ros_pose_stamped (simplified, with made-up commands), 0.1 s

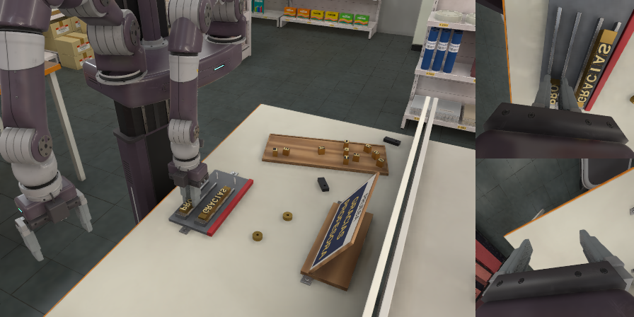R 293 -521 173, -1 1 -100, 0 100 1, 94. L 264 -166 35, -1 2 -100, 96 28 0, 19. Base. Camera 945 -686 751, -57 59 -57, 73 69 -2
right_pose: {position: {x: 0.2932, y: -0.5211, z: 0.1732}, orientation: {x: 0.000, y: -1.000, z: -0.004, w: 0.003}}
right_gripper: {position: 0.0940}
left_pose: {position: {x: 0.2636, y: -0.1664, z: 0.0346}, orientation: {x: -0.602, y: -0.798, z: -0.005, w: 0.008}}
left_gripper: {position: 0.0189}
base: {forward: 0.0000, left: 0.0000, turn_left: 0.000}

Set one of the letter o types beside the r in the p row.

right_pose: {position: {x: 0.2936, y: -0.5212, z: 0.1731}, orientation: {x: 0.000, y: -1.000, z: -0.003, w: 0.003}}
left_pose: {position: {x: 0.2632, y: -0.1665, z: 0.0348}, orientation: {x: -0.602, y: -0.798, z: -0.004, w: 0.007}}
left_gripper: {position: 0.0000}
